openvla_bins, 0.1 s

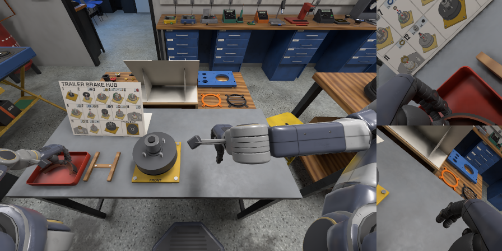R 100 79 501, 0 64 77, -1 -77 64, 76, tips 15 1 125, 24 92 125, 7 92 126, -10 40 66, -21 39 59. L -592 170 693, -4 65 76, -11 75 -65, 0, tips 15 -39 125, 26 -52 126, 5 -55 125, -10 -43 56, -22 -42 51. Base. Head 0 50. Camera 678, 0 -64 -77

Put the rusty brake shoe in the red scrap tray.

128 128 128 128 128 128 203 128 128 128 128 128 128 128 128 128 128 128 128 128 128 128 128 128 128 128 128 128 6 128 129 128 128 127 128 128 127 128 128 128 128 128 128 128 128 128 128 128 128
